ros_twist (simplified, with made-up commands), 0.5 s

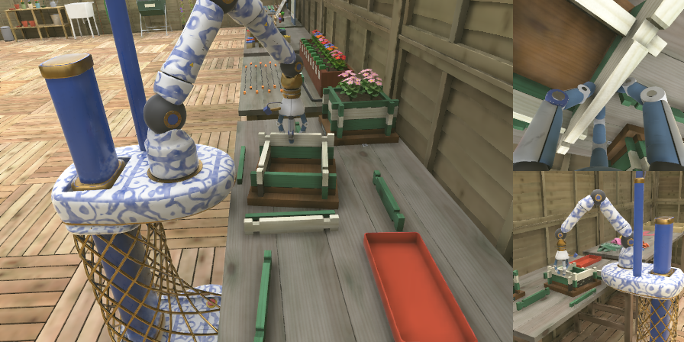R 420 245 131, 0 -1 -100, 15 99 -1, 29, tips 0 -13 148, 22 15 147, -23 15 147. Base. Camera 321 -915 661, -2 87 -49, 100 0 -5

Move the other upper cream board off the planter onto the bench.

twist: {linear: {x: 0.000, y: 0.008, z: 0.090}, angular: {x: 0.00, y: 0.00, z: -0.05}}
gripper: {position: 0.014}
thumb: {thumb_x: 0.000, thumb_y: 0.006, thumb_z: -0.004}
index: {index_x: 0.001, index_y: -0.002, index_z: -0.001}
middle: {middle_x: 0.000, middle_y: 0.000, middle_z: 0.000}
cmd_vel: {linear: {x: 0.000, y: 0.000}, angular: {z: 0.000}}
